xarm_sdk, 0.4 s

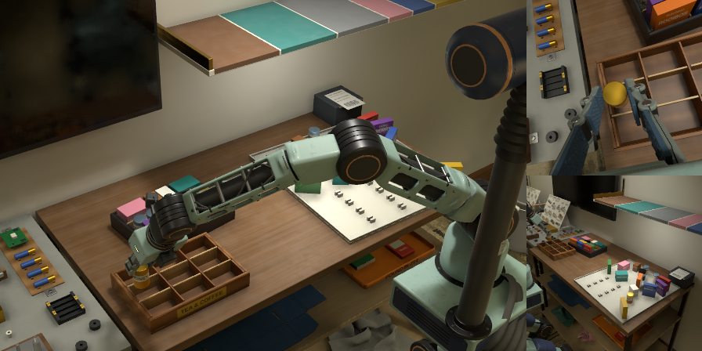R 454 572 129, 57 1 -82, 1 -100 0, 33. Base. Camera -628 1072 1163, 66 -50 -56, -59 -81 3
arm.set_servo_cartesian([453.6, 571.8, 128.6, 179.9, -35.0, 0.7])
arm.set_gripper_position(206)
base.move(0.0, 0.0, 0.0)

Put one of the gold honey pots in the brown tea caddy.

arm.set_servo_cartesian([453.6, 571.9, 87.2, 180.0, -35.0, 0.6])
arm.set_gripper_position(185)
